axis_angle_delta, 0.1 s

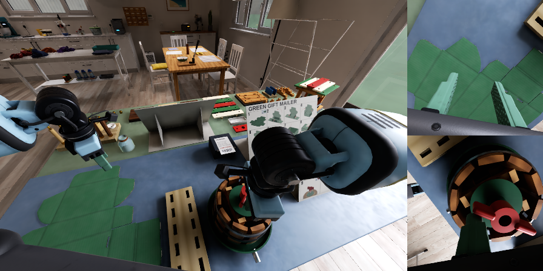R 336 -93 211, 1 0 -100, 99 11 1, 0. L 419 369 221, 1 0 -100, -70 -72 0, 50. Base. Camera 183 10 587, 73 9 -67, 12 -99 0

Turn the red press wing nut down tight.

right position: 2.2 3.5 -0.1; rotation: -0.01 0.06 1.00 9.0; gripper: 0.1
left position: 0.0 0.0 0.0
base: 0.0 0.0 0.0
